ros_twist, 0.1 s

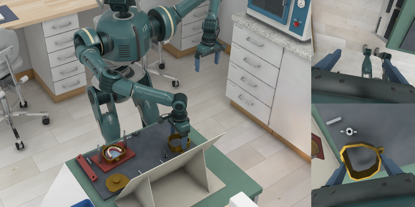R 569 -64 65, 0 -1 -100, -100 9 0, 85. L 371 254 236, 0 0 -100, 0 -100 0, 110. Base. Camera 1635 -905 1297, -66 45 -61, 57 82 -1

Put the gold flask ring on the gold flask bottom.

right_twist: {linear: {x: -0.066, y: -0.157, z: 0.144}, angular: {x: -0.01, y: 0.01, z: 0.09}}
right_gripper: {position: 0.075}
left_twist: {linear: {x: 0.000, y: 0.000, z: 0.000}, angular: {x: 0.00, y: 0.00, z: 0.00}}
left_gripper: {position: 0.110}
cmd_vel: {linear: {x: 0.000, y: 0.000}, angular: {z: 0.00}}
